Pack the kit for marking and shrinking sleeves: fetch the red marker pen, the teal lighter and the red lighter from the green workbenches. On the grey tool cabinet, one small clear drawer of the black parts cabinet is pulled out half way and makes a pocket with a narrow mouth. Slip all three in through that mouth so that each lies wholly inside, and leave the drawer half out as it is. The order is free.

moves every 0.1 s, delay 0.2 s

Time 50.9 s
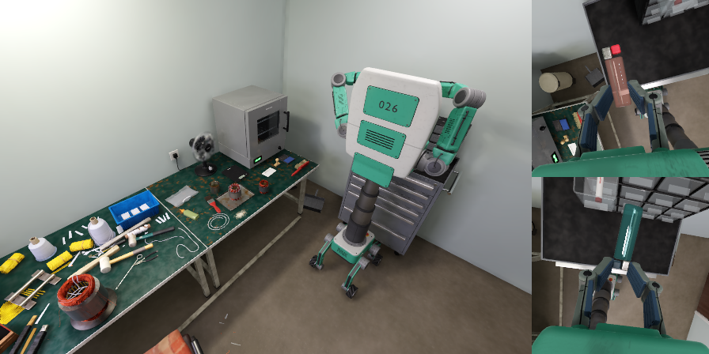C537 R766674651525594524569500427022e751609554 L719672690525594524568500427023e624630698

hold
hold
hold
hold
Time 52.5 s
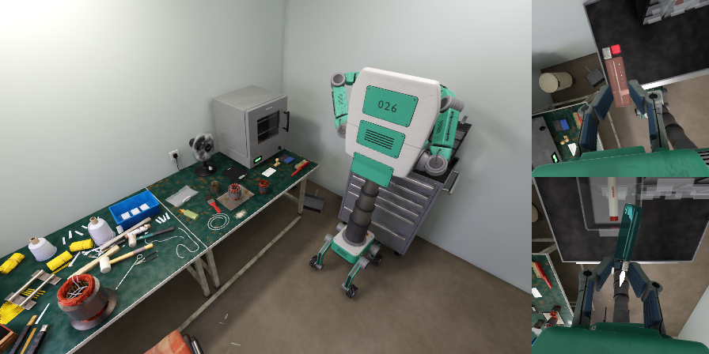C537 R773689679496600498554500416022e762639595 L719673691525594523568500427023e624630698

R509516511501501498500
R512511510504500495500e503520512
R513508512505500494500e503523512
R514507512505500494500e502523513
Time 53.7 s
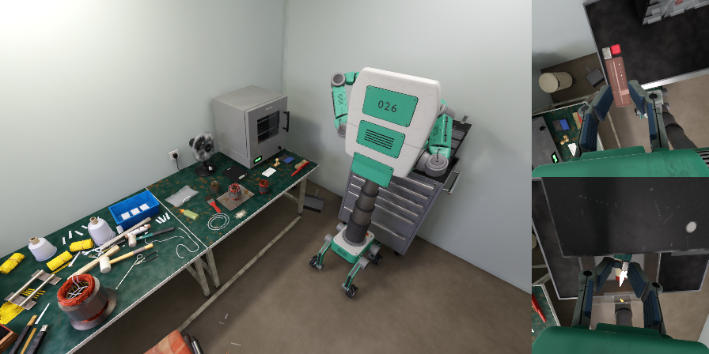C537 R783707692515598509553500415022e765650602 L719673691525594523568500427023e624630698

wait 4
R500499497
hold
hold
hold
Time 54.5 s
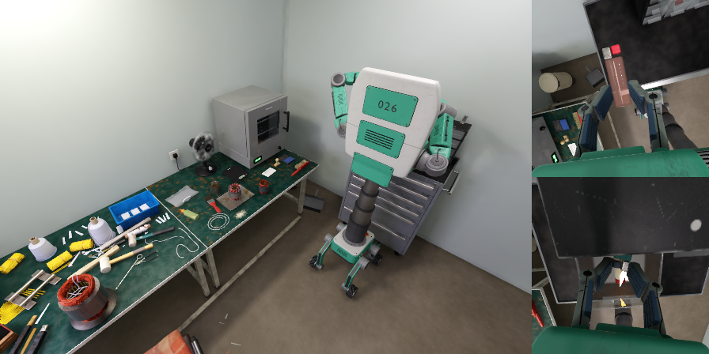C537 R783708692516598510553500415022e765649601 L719673691525594523568500427023e624630698

R499498497500500500510
R499498497500500500505
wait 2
R500499498
hold
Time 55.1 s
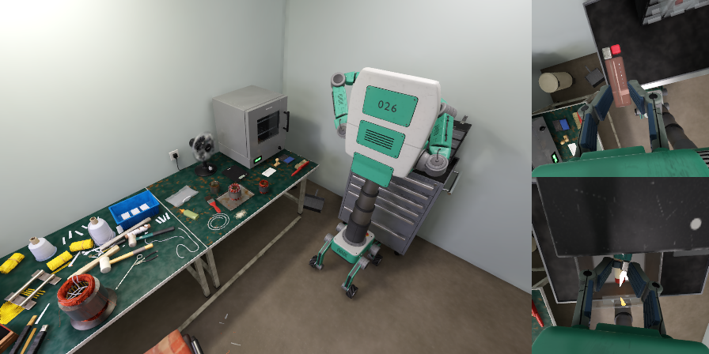C537 R783708692516598510552500415028e765649601 L719673691525594523568500427023e624630698

hold
hold
R500495497
R500489497
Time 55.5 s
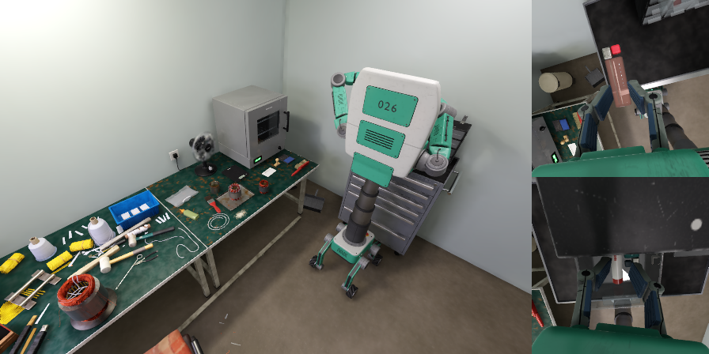C537 R783708692516598510553500415028e765649601 L719673691525594523568500427023e624630698

R500479496
R500469493
R502463484500500500540
R505464472500500499540
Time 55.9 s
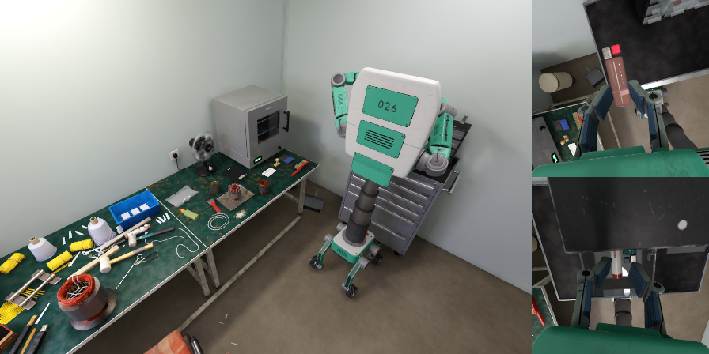C537 R783700691516598510553500415028e764646600 L720673691525594523568500427023e624630698

R508469461500498499540 L505498496
R510474453501497500540e516465459 L513498494500499500500
R511478449501495500540e518468454 L525499492500498500500
R512482448501494499540e516473453 L538500491500496501500
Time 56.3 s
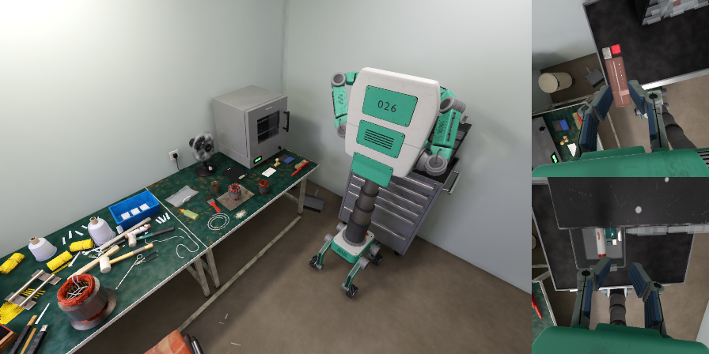C537 R785689680517598511554500416029e766636591 L721673691525594523568500427023e625630698

R511484448500494499540e514477453 L546500489500496501500
R511485448500494499540e513481453 L548500489499496500500
R511485448501493499540e512484451 L548500489499496499500
R509486447500493499519e512489450 L547500489500496500500
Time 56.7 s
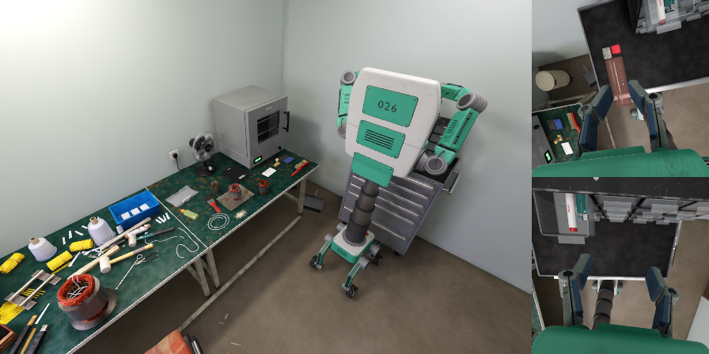C537 R790681656518597514562500421098e773620563 L740673686522595524573501431023e645625693

R509487448500494499500e512492451 L546499489500496500500
R510488449500494498500e511496451 L546500489500496500500
R509490456500494499500 L540500491500496499500
R506492467500496499500 L529500493500497499500
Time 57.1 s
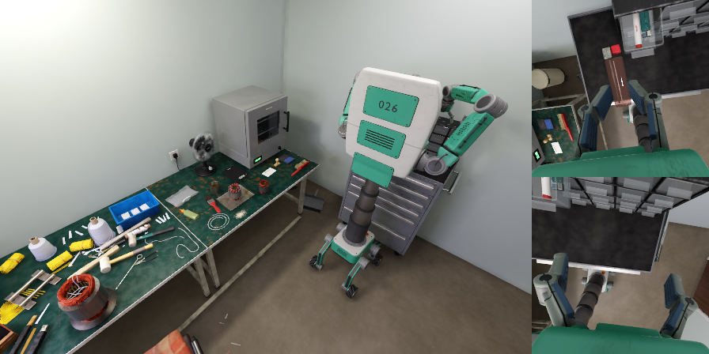C537 R793676636518597517569500427116e776616545 L757673682520595524576501435023e661625687

R503494481500498500500 L516499496
hold
hold
R496498502499500499500 L496498503
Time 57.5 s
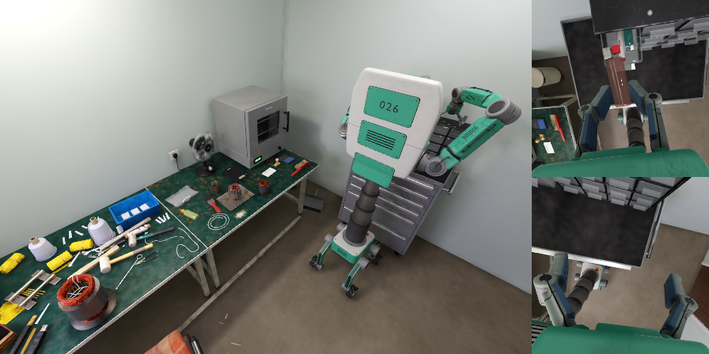C537 R796674624517597519573501431116e778616529 L769674679519595525578501438023e674627681

hold
hold
R499499499
hold
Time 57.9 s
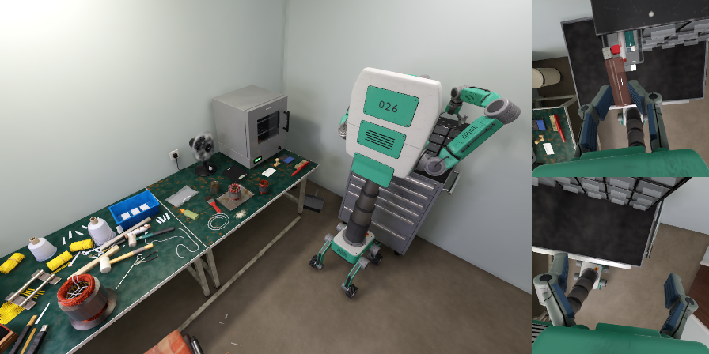C537 R795674624518597518573499431116e778616530 L768674680519595525578500438023e674627682

R499499501 L498499499
hold
hold
L497498500
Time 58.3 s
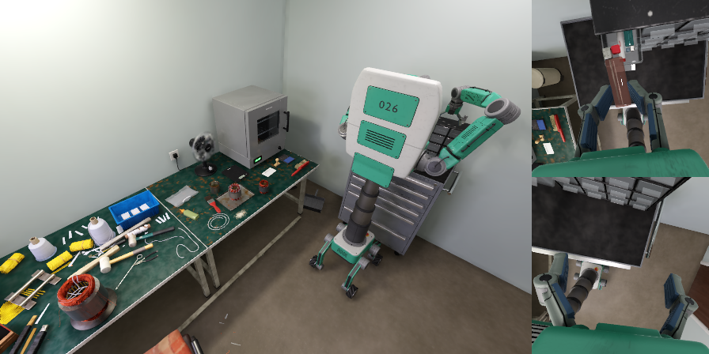C537 R796674624518597518573500431116e778616530 L769674679519595525578500438023e674627681

hold
L498499500499500500500
L500503502497498502500
L502509504495497503500
L505517507492495505500
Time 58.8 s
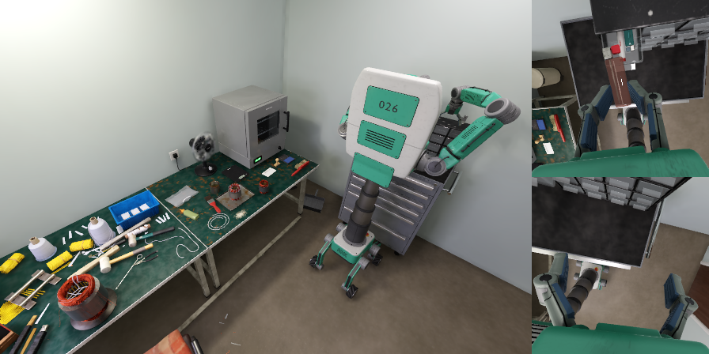C537 R796674624518597518573500431116e778616530 L768674679519595524578500438023e674627682

L508522509488493507500
L510525510486492508500
L510526510487492508500
L508526509489493507500
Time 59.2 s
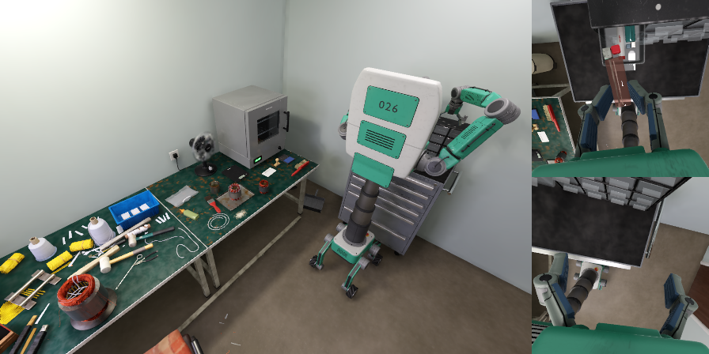C537 R795674624518597518573500431116e778616530 L771681682510599514583499444023e681633684

L506525507492495504500
L506520508498498501500
L507516510503499498500
L509511513507500496500
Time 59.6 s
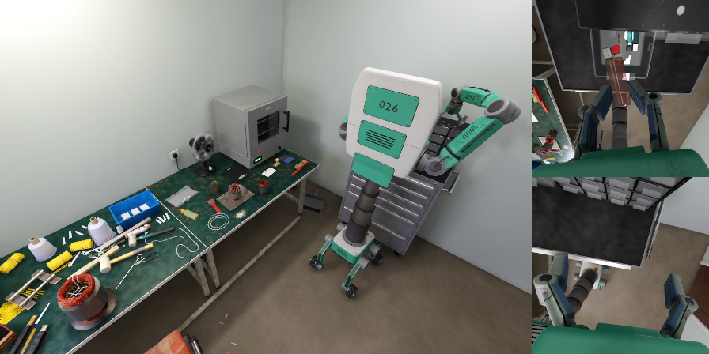C537 R796674624518597518573500431116e778616530 L776692686499600498588500452023e691644686

L510510513509500495500
L508511510510500495500
L504514506510500495500e501497497
L500515503508500496500e498496498
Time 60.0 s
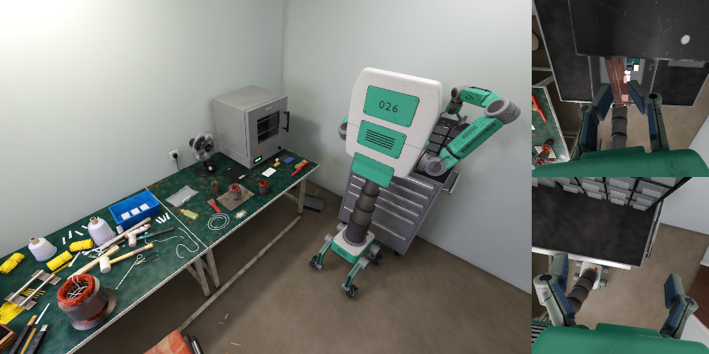C537 R796674624518597518573500431116e778616530 L781699691503600505588500453023e693647686

L498514500507500496500
L498510500505500497500
L498507500504500498500
hold
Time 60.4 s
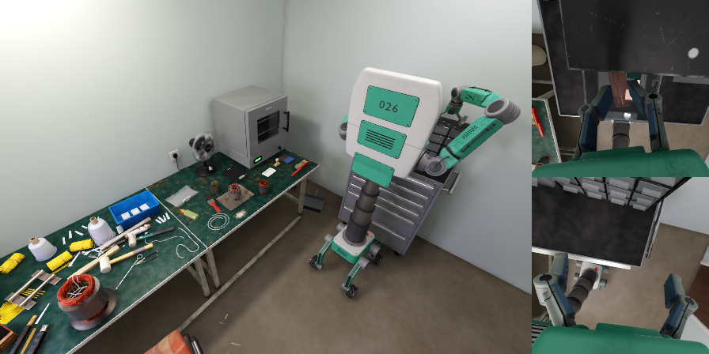C537 R796674624518597518573500431116e778616530 L782706692509598518588500453023e692645686

hold
hold
hold
hold
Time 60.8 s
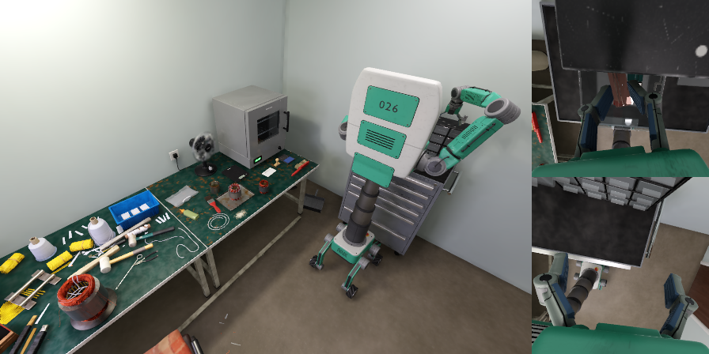C537 R796674624518597518573500431116e778616530 L782708692511597521588500453023e691644685

L497499501
hold
L497498501
hold
hold
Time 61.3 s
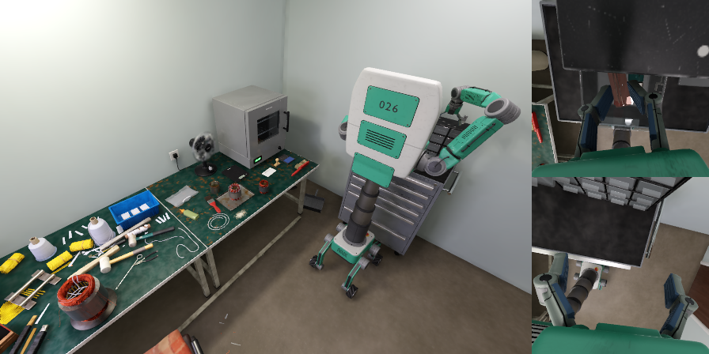C537 R796674624518597518573500431116e778616530 L782708692511597521588500453023e691644686

L498499500500500500510
L498499500500500500505
hold
hold
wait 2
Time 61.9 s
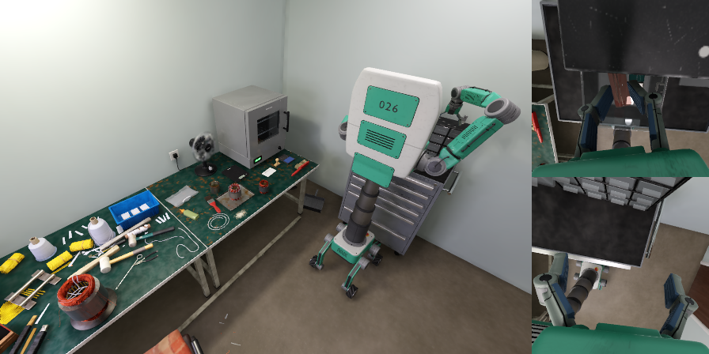C537 R796674624518597518573500431116e778616530 L782708693511597521588500453023e691644686

hold
hold
L498497500
L498492500
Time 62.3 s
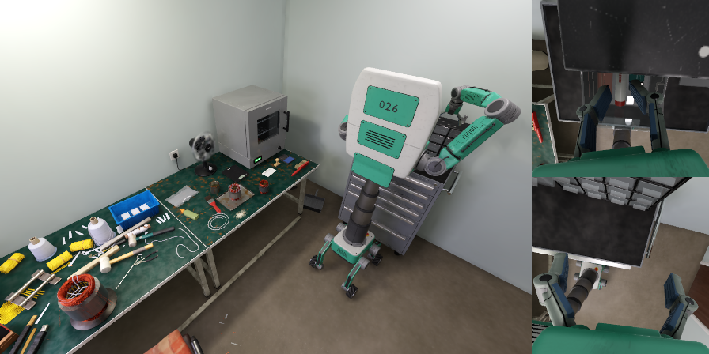C537 R796674624518597518573500431116e778616530 L782708693511597521588500453028e691644686

L498485499
L497474499
L494465498500500500540
L486459495500502499540
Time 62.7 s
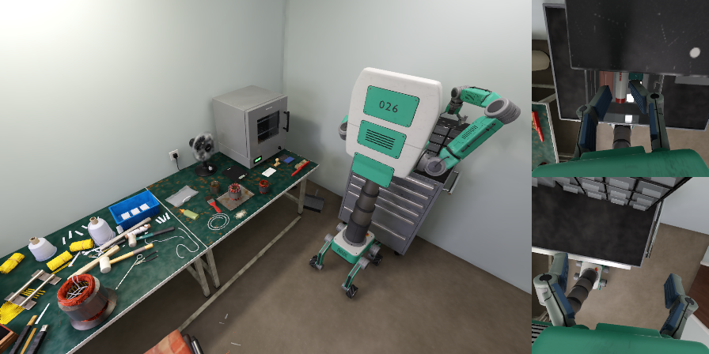C537 R796674624518597518573500431116e778616530 L782702692511597521588500453028e691643685

L478459492501503499540
L469461488502505499540
L463466486503507499540e465475501
L460471485503508498540e461477502
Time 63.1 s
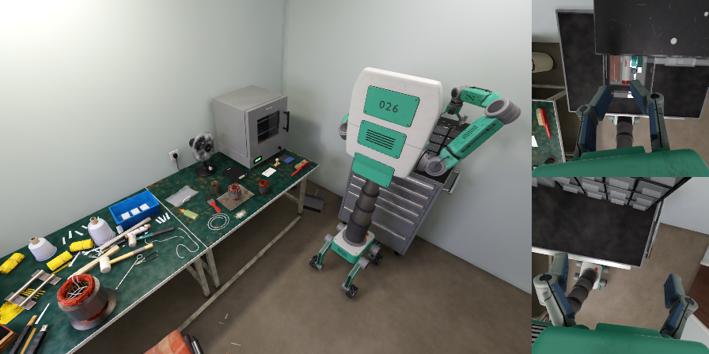C537 R796674624518597518573500431116e778616530 L776687690513597522587500450034e685637684

L460475485502508498540e462482503
L467481487501506499532
L478487491501504500500
L489494495
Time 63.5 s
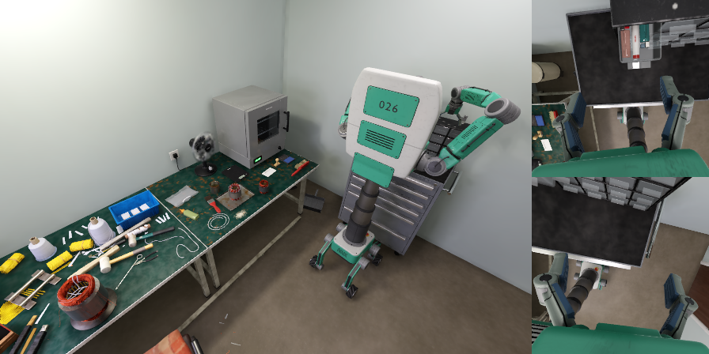C537 R795674624518597518573500431116e778616530 L760676684519595524580499440108e668627686

L496498499500501500500
hold
hold
hold
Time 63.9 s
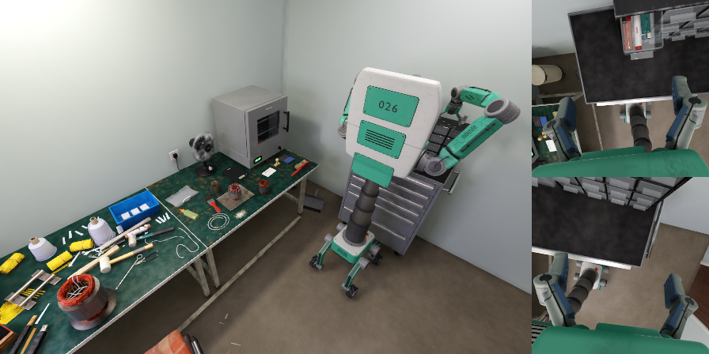C537 R796674625518597518573500431116e778616530 L756674683520595524579500438116e662624686

hold
L499498499
hold
L499499499
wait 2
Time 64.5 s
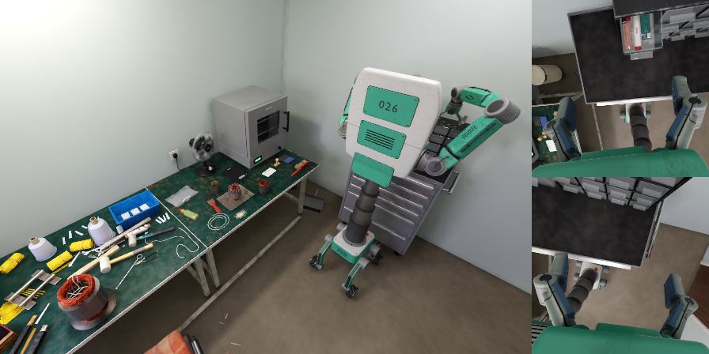C537 R795674624518597518573500431116e778616530 L756674682519595524579500438116e662624686

hold
hold
hold
hold
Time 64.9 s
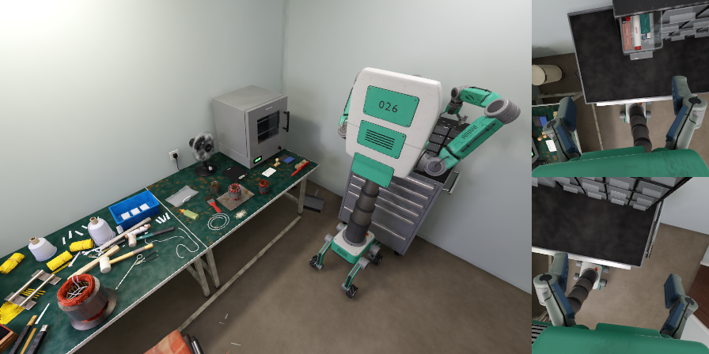C537 R795674624518597518573500431116e778616530 L756674682519595524579500438116e662624686

hold
hold
hold
hold
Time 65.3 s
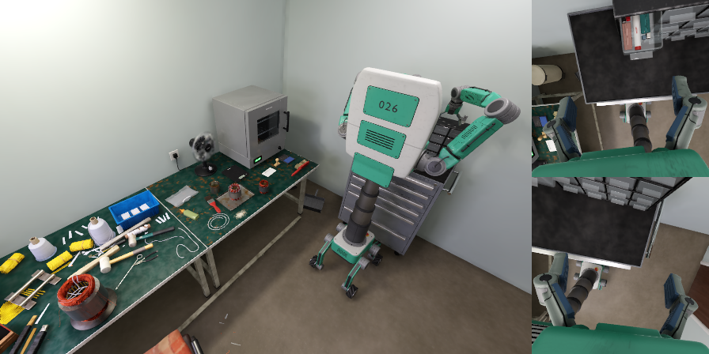C537 R795674624518597518573500431116e778616530 L756674682519595524579500438116e662624686

done
